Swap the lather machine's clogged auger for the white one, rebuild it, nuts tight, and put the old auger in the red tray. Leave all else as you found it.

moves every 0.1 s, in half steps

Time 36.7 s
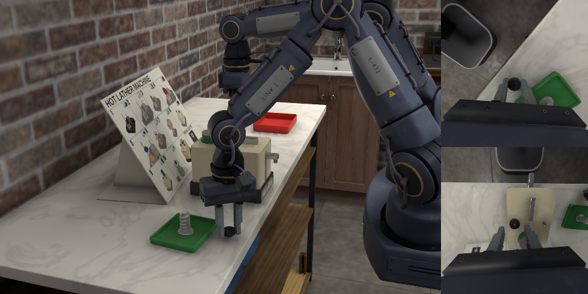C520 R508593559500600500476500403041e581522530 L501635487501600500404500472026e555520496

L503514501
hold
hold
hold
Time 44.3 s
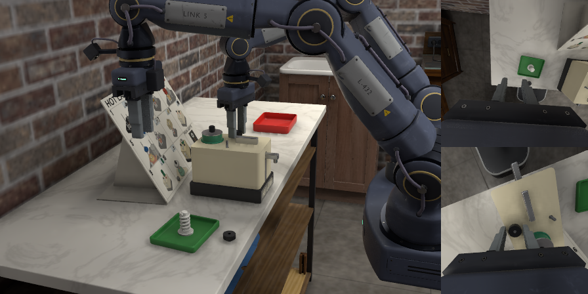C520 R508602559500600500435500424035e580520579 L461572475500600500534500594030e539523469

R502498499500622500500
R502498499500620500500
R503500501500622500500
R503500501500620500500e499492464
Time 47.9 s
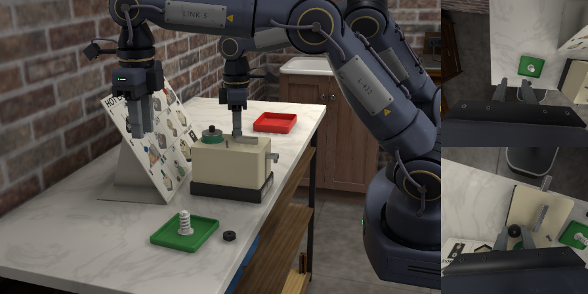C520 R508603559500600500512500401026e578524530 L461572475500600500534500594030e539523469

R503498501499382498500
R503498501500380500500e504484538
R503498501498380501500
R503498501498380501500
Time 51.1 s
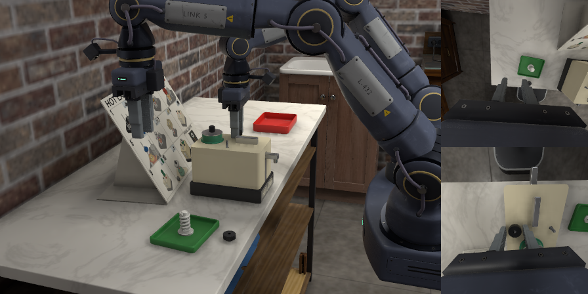C520 R508602559500600500469500405035e580521581 L461572475500600500534500594030e539523469

R502498499500594500500
R502498499500616500500
R502498499500622500500
R503498501500622500500e503488467
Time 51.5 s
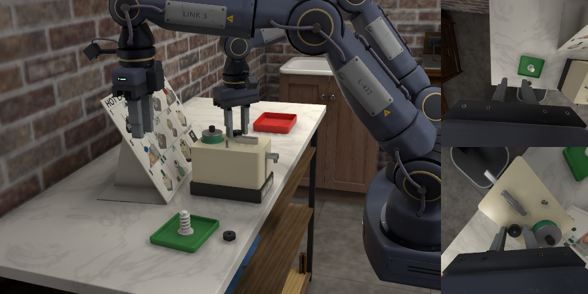C520 R508602559500600500408500461035e580519576 L461572475500600500534500594030e539523469

R503498501501620502500
R502498499501620502500
R502498499500620500500
R503500501500622500500
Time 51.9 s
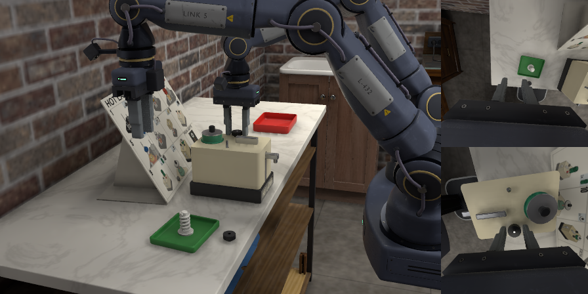C520 R508602559500600500412500548035e581517569 L461573475500600500534500594030e539523469

R503500501500620500500
R504498500500620500500
R503498501500620500500e498498462
R503498501500622500500
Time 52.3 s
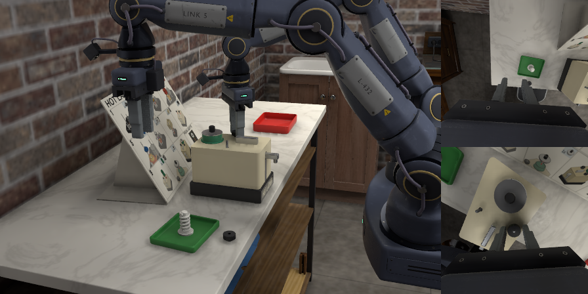C520 R508602559500600500482500598035e582516562 L461572475500600500534500594030e539523469

R502498499500620500500
R502498499500618500500
R503500501500620500500
R503500501500622500500e495506457
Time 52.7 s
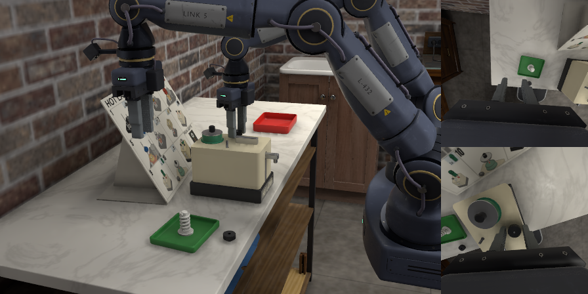C520 R508602559500600500565500576035e581516554 L461573475500600500534500594030e539523469

R503498501500620500500
R503498501501622502500
R503498501501622502500
R503500501500620500500
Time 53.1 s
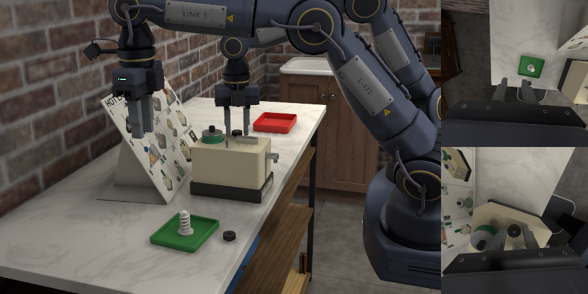C520 R508602559500600500600500495035e581518546 L461572475500600500534500594030e539523469

R503500501500620500500
R503500501500618500500e490520455
R503498501500620500500
R502498499500620500500
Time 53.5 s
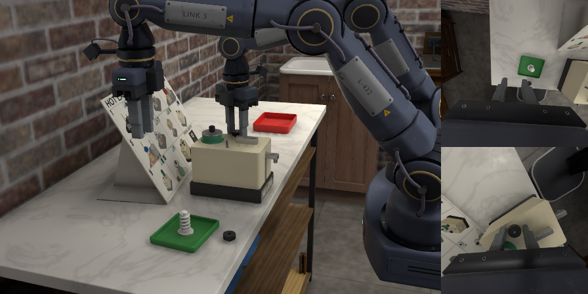C520 R508602559501600500559500419035e579521536 L461573475500600500533500594030e539523469

R503498501500620500500
R503500501501620502500
R503500501500610500486
R503498501500570500500
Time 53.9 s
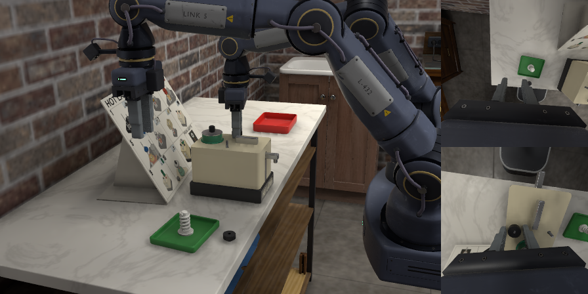C520 R508602559500600500480500402035e578526529 L461573475500600500533500594030e539523469

R503498501500526500500
R503500501500504500500
hold
hold
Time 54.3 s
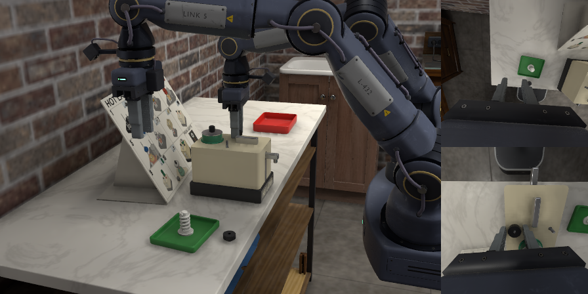C520 R508602559500600500476500403035e578526528 L461573475500600500534500594030e539523469

R503498501
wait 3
R503498501500500500494
hold
hold
R503498501500450500500e501494511
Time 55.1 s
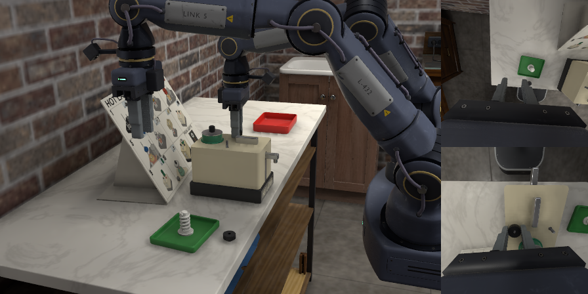C520 R508602559500600500480500402026e578526528 L461573475500600500534500594030e539523469

R503498501500400500500
R503498501500380500500
R503498501500380500500
R503498501500382500500
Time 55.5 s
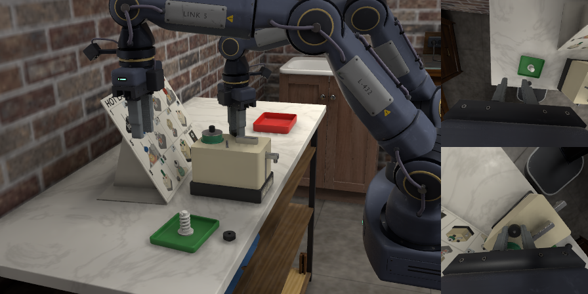C520 R508602559500600501562500422026e579522535 L461573475500600500534500594030e539523469

R503498501498378501500
R503498501498380501500e503486539
R503498501499382498500
R503498501499378498500
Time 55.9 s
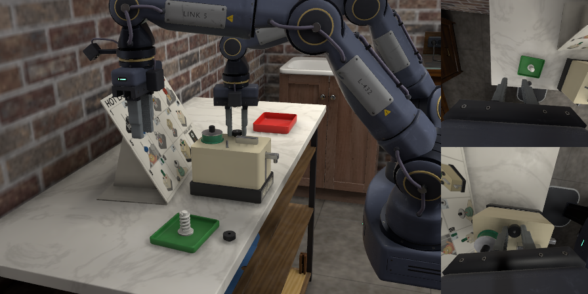C520 R508602559500600501600500500026e581518543 L461573475500600500534500594030e539523469

R503498501500376500500
R503498501498378501500
R503498501499378498500
R503498501500380500500
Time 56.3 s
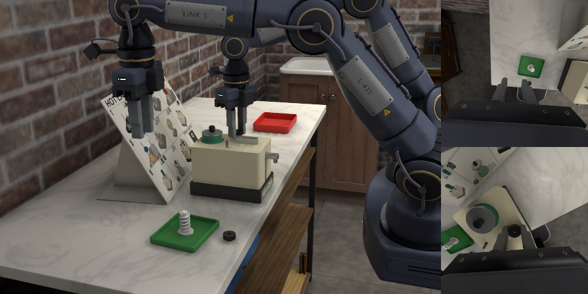C520 R508602559500600501562500578026e581516553 L461573475500600500534500594030e539523469

R503498501500378500500e500500534
R503498501500380500500
R503498501500378500500
R503498501499380498500
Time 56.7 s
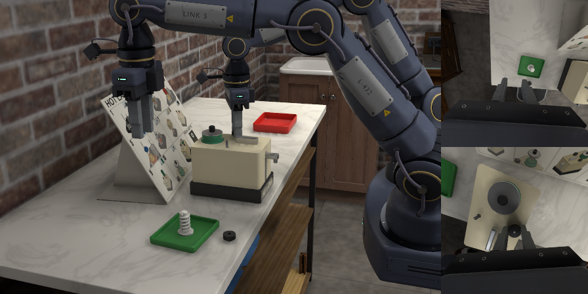C520 R508602559500600500478500598025e582516561 L461572475500600500534500594030e539523469

R503498501499382498500
R503498501500378500500
R503498501498378501500
R503498501498378501500e496506527
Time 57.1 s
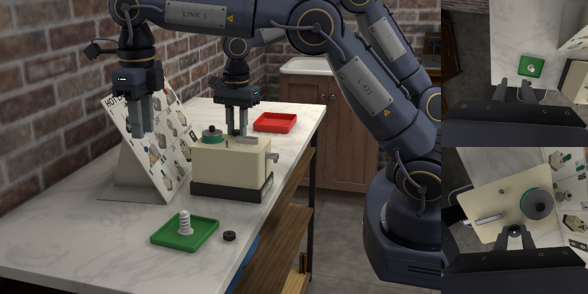C520 R508602559500600500410500544025e581517569 L461573475500600500534500594030e539523469

R503498501500382500500
R503498501500378500500
R503498501500378500500
R503498501500378500500
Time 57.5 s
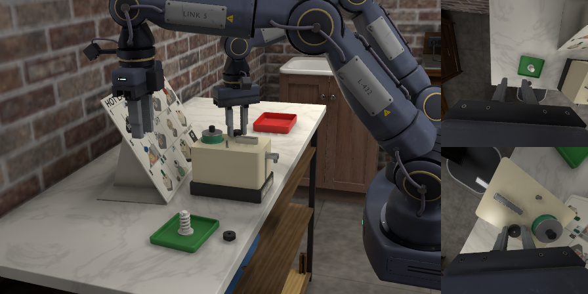C520 R508602559500600500410500457025e581519574 L461573475500600500534500594030e539523469

R503498501500380500500
R503498501500378500500
R503498501500386500510
R503498501500430500500
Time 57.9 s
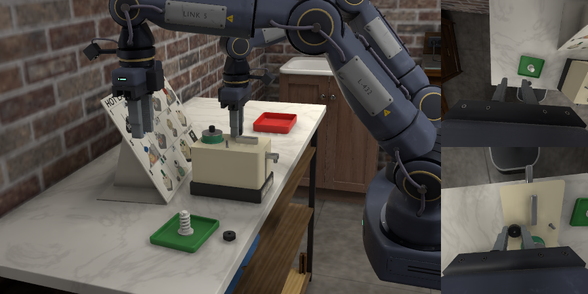C520 R508602559500600500471500404025e580521581 L461572475500600500534500594030e539523469

R503498501499476498500
hold
R502498499500508500500
R502498499501550502500
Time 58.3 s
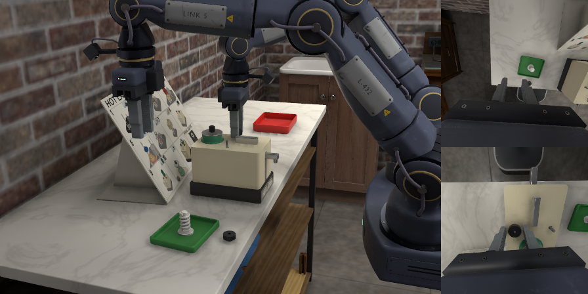C520 R508602559500600500470500405035e580521581 L461573475500600500534500594030e539523469

R503498501500594500500
R504498500500616500500e503488467
R503500501500620500500
R502498499500624500500
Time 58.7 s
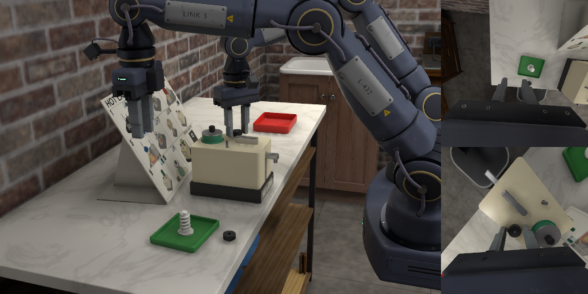C520 R508602559500600499408500460035e581519576 L461572475500600500534500594030e539523469

R503500501500622500500
R502500499500620500500
R502498499500622500500
R502498499500622500500
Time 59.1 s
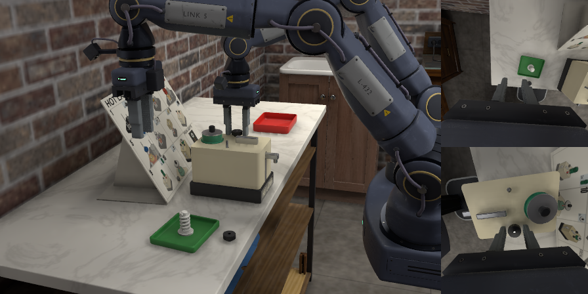C520 R508602559500600500412500548035e581517570 L461573475500600500533500594030e539523469

R503498501500620500500
R503498501500618500500e497496461
R503498501500618500500
R503498501500622500500
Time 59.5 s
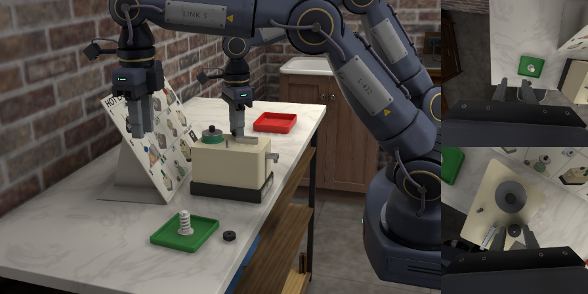C520 R508602559500600500482500598035e582516562 L461573475500600500534500594030e539523469

R503500501500620500500
R503500501500620500500
R503498501500622500500
R503498501500620500500
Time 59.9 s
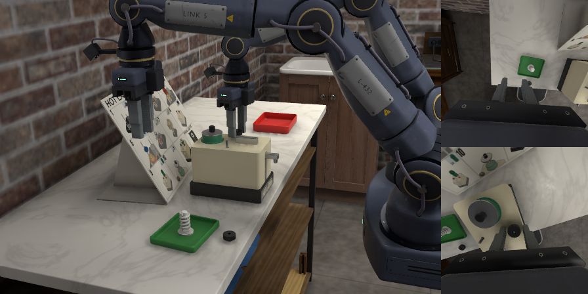C520 R508602559500600500566500575035e582516555 L461573475500600500534500594030e539523469

R503498501500620500500e495508455
R503500501500620500500
R502500499500620500500
R503498501500622500500
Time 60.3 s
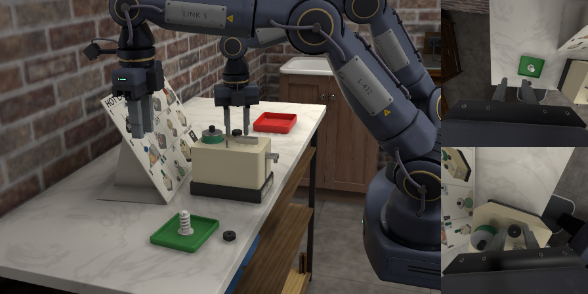C520 R508602559500600500600500496035e581518545 L461573475500600500533500594030e539523469

R503498501500620500500
R503500501500620500500
R503500501500622500500
R503498501501620502500e490522455
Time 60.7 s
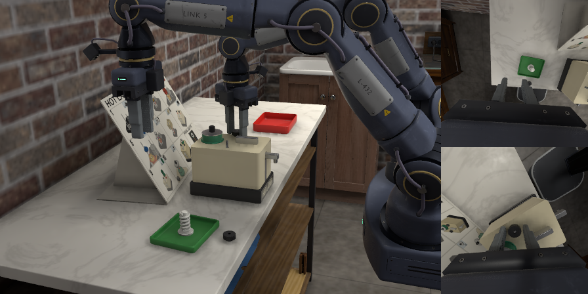C520 R508602559501600500559499420035e580521537 L461573475500600500534500594030e539523469

R503498501500620500500
R503498501500622500500
R503500501500612500485
R503500501500570500500
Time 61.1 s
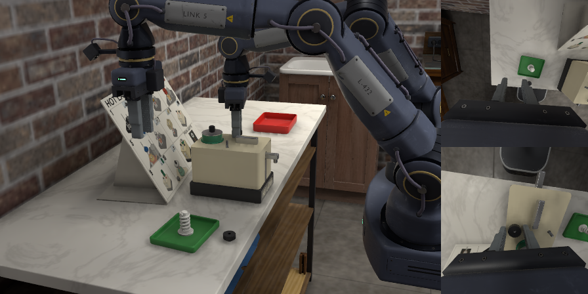C520 R508602559500600500480500402035e578525529 L461573475500600500534500594030e539523469

R503498501500528500500
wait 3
R503498501500500500494
hold
hold
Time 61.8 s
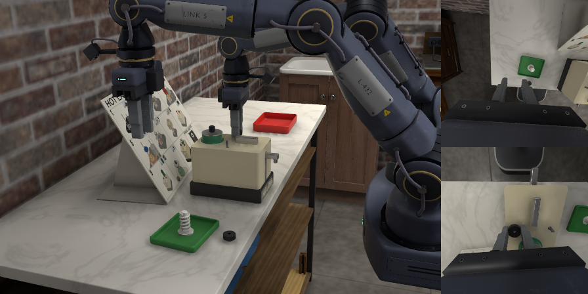C520 R508602559500600499475500403025e578526528 L461573475500600500534500594030e539523469

R503498501500452500500
R503498501500404500500
R503498501500386500500e505482531
R503498501500384500500
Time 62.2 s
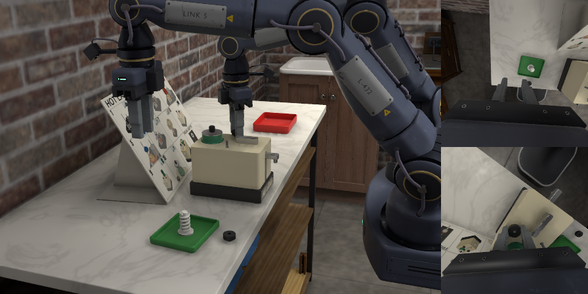C520 R508602559501600500540500408025e579523533 L461572475500600500534500594030e539523469

R503498501500388500500
R503498501500384500500
R503498501500384500500
R503498501498386501500
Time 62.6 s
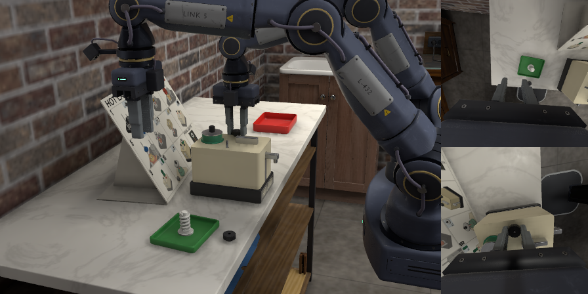C520 R508602559501600501595500470025e580519541 L461573475500600500534500594030e539523469

R503498501498386501500
R503498501500386500500e503494535
R503498501500384500500
R503498501500386500500
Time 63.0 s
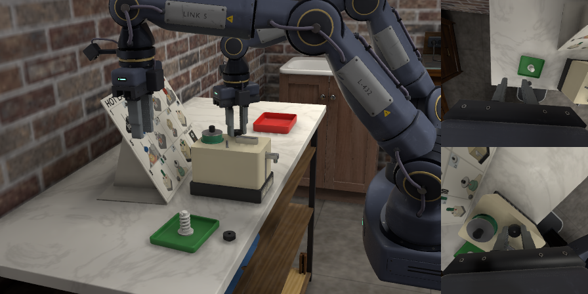C520 R508602559500600501585500552025e581517549 L461573475500600500533500594030e539523469

R503498501500386500500
R503496501499384498500
R503496501499384498500
R503496501500386500500e498500530
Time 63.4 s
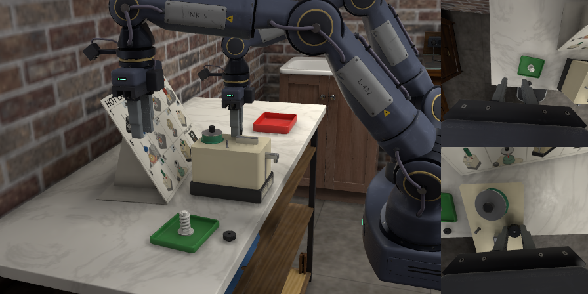C520 R508602559500600500517500599025e582516558 L461573475500600500534500594030e539523469

R503496501500384500500
R503496501500384500500
R503496501500384500500
R503496501500384500500
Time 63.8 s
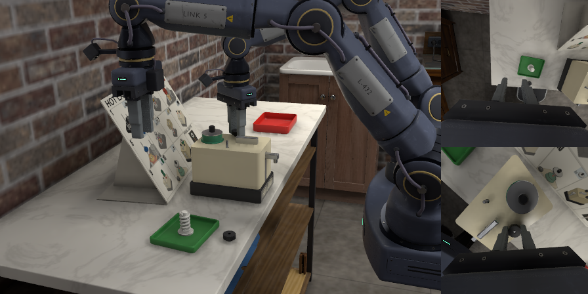C520 R508602559500600500436500577025e582516565 L461573475500600500534500594030e539523469

R503496501500386500500
R503496501500386500500e495506525
R503496501500386500500
R503496501500386500500
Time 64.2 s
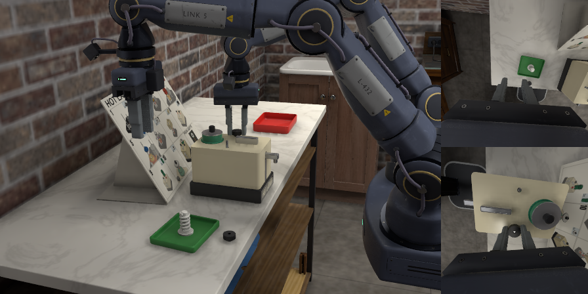C520 R508602559500600500400500504025e581517571 L461573475500600500534500594030e539523469

R503496501500384500500
R503496501500384500500
R503496501500388500500
R503494501500384500500
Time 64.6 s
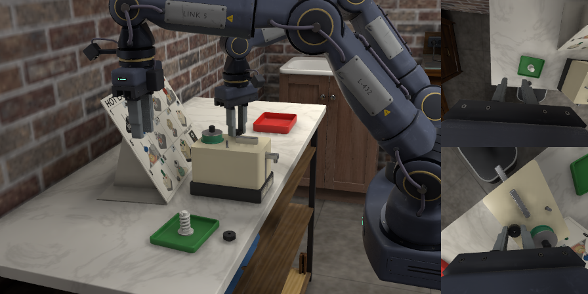C520 R508602559500600500432500426025e581519577 L461573475500600500534500594030e539523469

R503494501500386500500
R503494501500392500500e494510519
R503494501500418500500
R503494501500446500500
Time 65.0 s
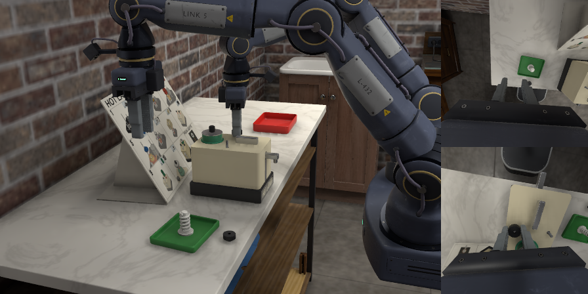C520 R508601559500600500495500400025e580521582 L461572475500600500534500594030e539523469

R503494501500460500500
R503500501500464500500
R503502501499464498500e491516521
R504502498499464498500e483538550
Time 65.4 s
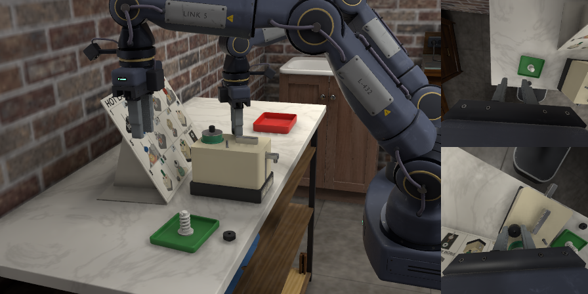C520 R508601559501600500522500403025e579523585 L461573475500600500534500594030e539523469

R503500501500476500500e485538553
R503498501
R503496501500498500500
hold
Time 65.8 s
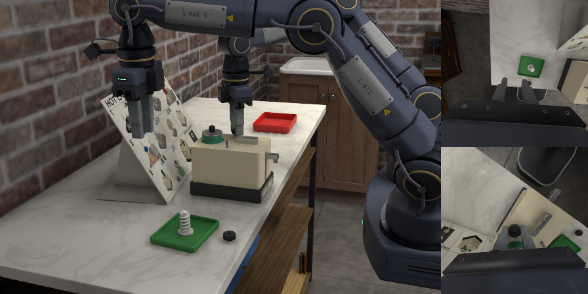C520 R508601559500600500530500405025e578527591 L461573475500600500534500594030e539523469

hold
R502486499 L513502516
R503468501e502502504 L527508538
R502462508500512500500e503500505 L542512559
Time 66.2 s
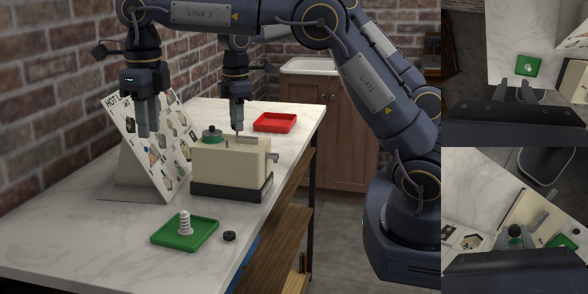C520 R508597559500600500529500404025e578527592 L465574480500600500534500594030e542521470

R499472523500528500500e505498504 L553516574
R491484543500554500500 L557518583
R486492564501578502500 L557520583
R483494575500594500500 L557518583e534486530
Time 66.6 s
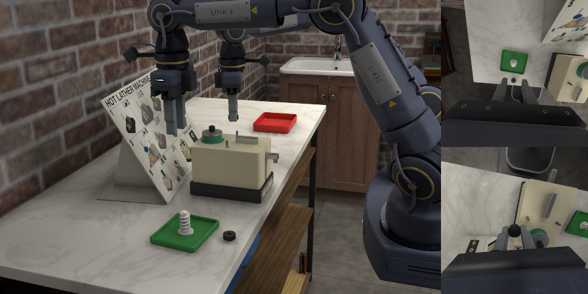C520 R505594570500600500483500401025e580527593 L477578498500600500533500594030e551515474

R483496579500600500500 L557518583
R485502578500600500500 L555520582
R483510579503600501500 L556520581
R484530576503596501500 L557520583
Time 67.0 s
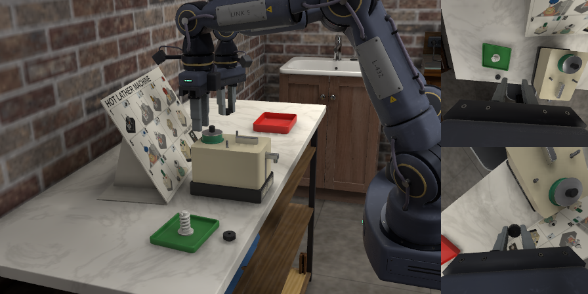C520 R501596587500600500420500440025e579528594 L488583516500600499533501594030e557513480

R485554571500590500500 L557518583
R490576550500564500500 L556518581
R495594525501536502500 L557520583
R499604507501514502500 L557520583
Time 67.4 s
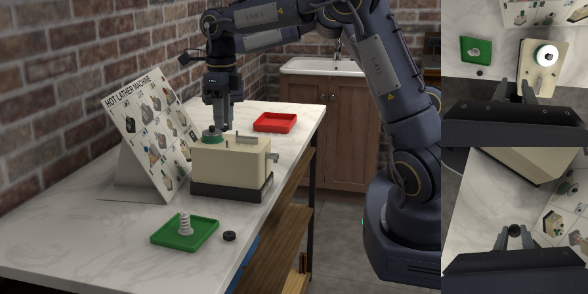C520 R499613597500600500403500476025e575533596 L500587534500600499533501594030e562513487

R501604502 L557520578
R502596499 L550516569e517508541
R503584496 L538512555e514508535
R504560498 L523506531
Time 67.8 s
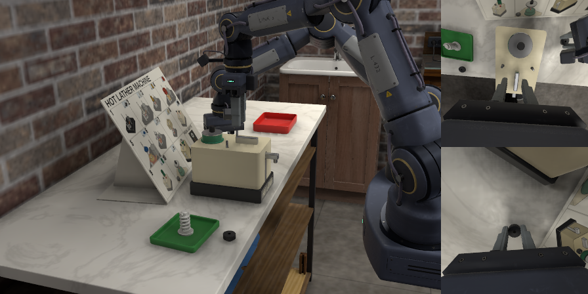C520 R499633597500600500403500477025e570540599 L509591548500600499533501594030e566514495

R501536497500500500514 L509502509
R501518497
hold
hold
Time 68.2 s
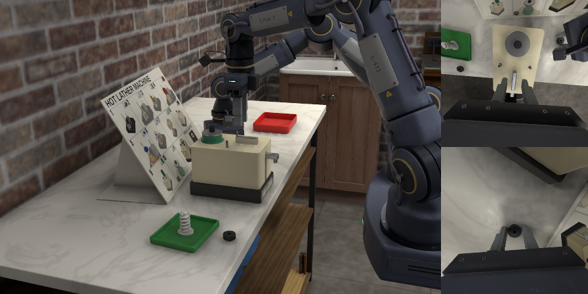C520 R499637597500600499403500477039e569542599 L510591548500600500533500594030e566514496

hold
hold
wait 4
R501498497
R500498496 L503500496
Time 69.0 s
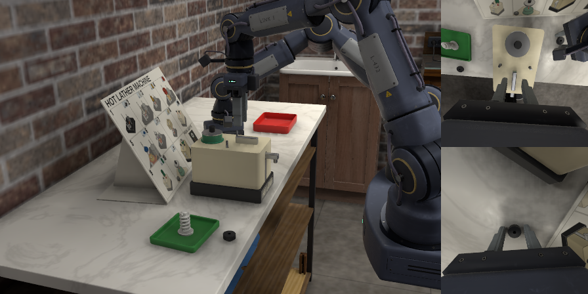C520 R499637597500600499403500477039e569542599 L510591548500600500533500594030e566514496

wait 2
L501498497
hold
R502492499 L501508497
R502472499 L504532498
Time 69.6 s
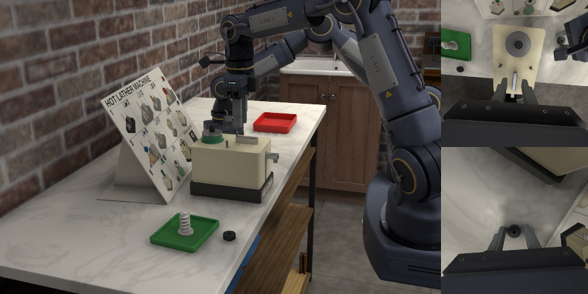C520 R499636597500600499403500477039e569542599 L510593548500600500533500594030e566514496

R501448497 L506554499
R501426497 L504554498
R502412499 L501542497
R502412499 L501520497
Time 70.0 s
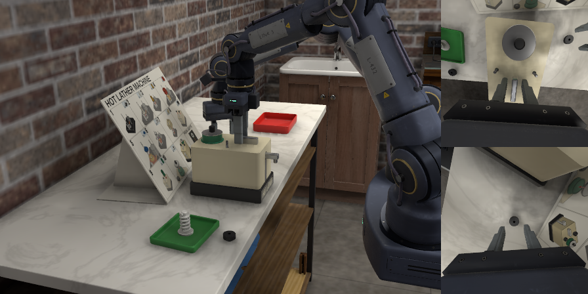C520 R499620597500600499403500477039e573537598 L510603548500600499533501594030e564516498

R501418497
R501434497
R502454499
R502478499
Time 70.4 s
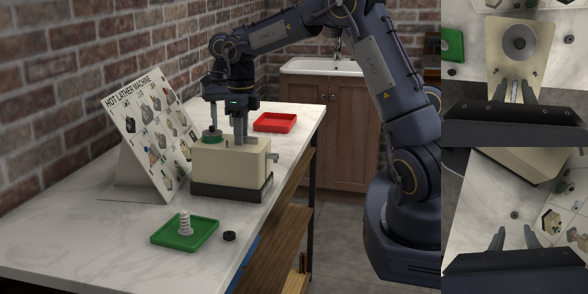C520 R499608597500600499403500477039e575532596 L510603548500600500533500594030e564516498

hold
R501498497
L502498499502500499470
hold
hold
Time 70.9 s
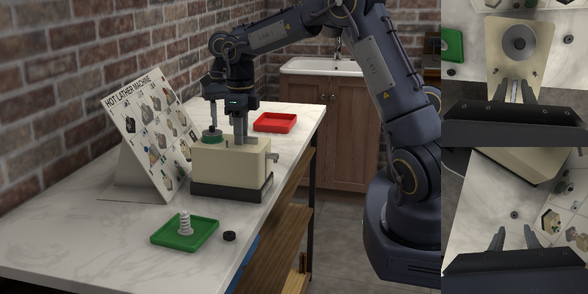C520 R499607596500600499403500477039e576532596 L510603548501600500533500594022e564516498

hold
hold
hold
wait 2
L501476497
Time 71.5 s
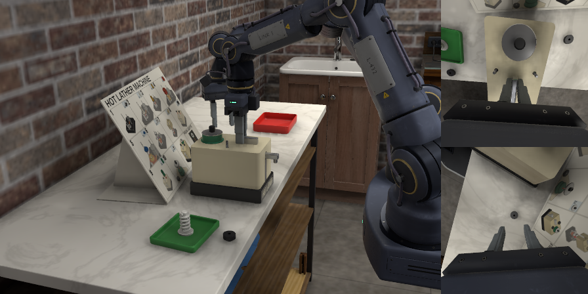C520 R499607596500600499403500477039e575532596 L510603548501600500533500594012e564516498

L501452497
L502430499
L502420499
L501418497
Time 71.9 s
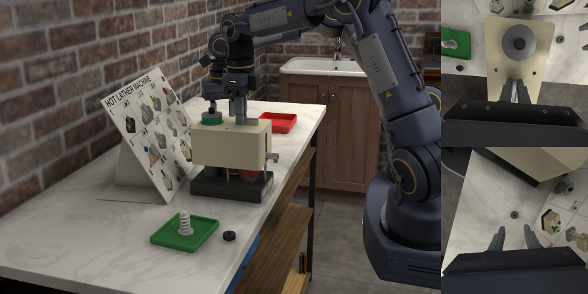C520 R499607596500600499403500477039e576532596 L510589548501600500533500594012e566514495

L501418497
L502420499
R504494498 L501426497
R503474496500504500500 L496446484
